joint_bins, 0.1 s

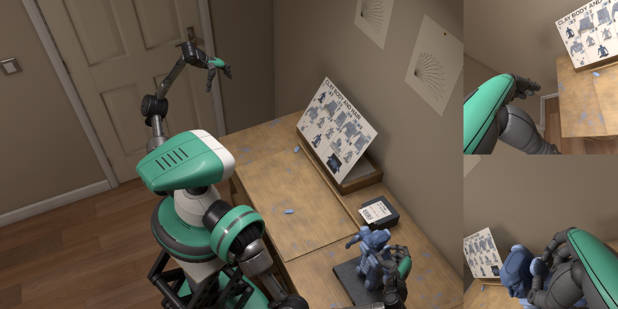R joints -4 51 63 84 109 -88 21, 379 -559 328, 35 88 -33, 93 -37 1, 12, tips 18 28 107, 18 65 108, 6 44 66, -10 42 59, -22 41 53. L joints 116 60 -49 99 84 -115 34, 431 306 534, 0 0 -100, -100 0 0, 96, tips 15 12 123, 21 -106 124, 4 -106 125, -13 -107 122, -28 -104 102. Torso joints 235. Base. Camera -402 -818 1633, 41 54 -74, 73 -67 -9

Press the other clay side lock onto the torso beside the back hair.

127 127 127 132 128 131 130 0 128 128 128 128 128 128 128 128 128 128 128 128 128 128 128 128 128 128 128 128 128 128 255 128 128 128 128 128 128 128 128 128 128 128 128 128 128 128 128 128 128 128
